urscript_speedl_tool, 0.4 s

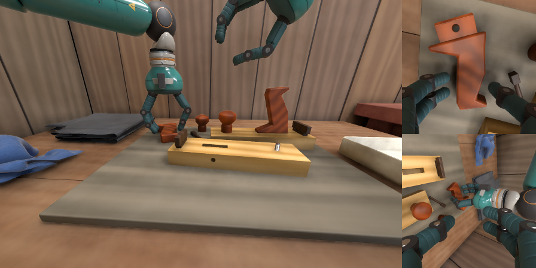R 60 -70 316, -74 64 19, -62 -76 16, 38, tips 0 -28 146, 12 27 147, -12 27 147. L -91 110 368, 0 100 0, 100 0 9, 52, tips 0 35 145, 12 -34 147, -12 -34 147. Base. Head -5 20. Camera 156, 0 34 94, 100 0 0

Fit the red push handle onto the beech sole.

speedl(in_tool([0.000, 0.000, 0.000, 0.00, 0.00, 0.00]), a=5) # right
rq_move(179) # right
set_thumb([0.000, 0.000, 0.000]) # right
set_index([0.000, 0.000, 0.000]) # right
set_middle([0.000, 0.000, 0.000]) # right
speedl(in_tool([0.000, 0.001, 0.025, 0.00, 0.00, 0.00]), a=5) # left
rq_move(152) # left
set_thumb([0.000, -0.003, 0.000]) # left
set_index([0.000, 0.003, 0.000]) # left
set_middle([0.000, 0.003, 0.000]) # left
set_base([0.000, 0.000, 0.000])
set_head([0.00, 0.00])
